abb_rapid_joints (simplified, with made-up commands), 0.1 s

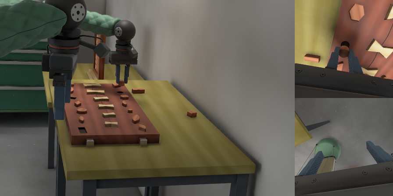R joints 96 88 -77 132 -77 103 -135, 493 -465 233, 0 0 -100, 0 -100 0, 110. L joints 83 78 -87 117 87 -87 -36, 631 481 51, 0 0 -100, -97 -26 0, 23. Torso joints 628. Base. Camera 605 -1499 568, 7 96 -28, 100 -5 8
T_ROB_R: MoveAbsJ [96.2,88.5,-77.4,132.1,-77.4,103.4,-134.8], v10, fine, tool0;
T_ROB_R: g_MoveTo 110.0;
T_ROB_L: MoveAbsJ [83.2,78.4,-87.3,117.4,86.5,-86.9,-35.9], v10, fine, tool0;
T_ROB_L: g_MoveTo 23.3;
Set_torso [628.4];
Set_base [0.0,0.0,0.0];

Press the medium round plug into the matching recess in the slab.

T_ROB_L: MoveAbsJ [83.0,78.5,-87.3,117.8,86.6,-86.8,-35.6], v40, fine, tool0;
T_ROB_L: g_MoveTo 0.2;
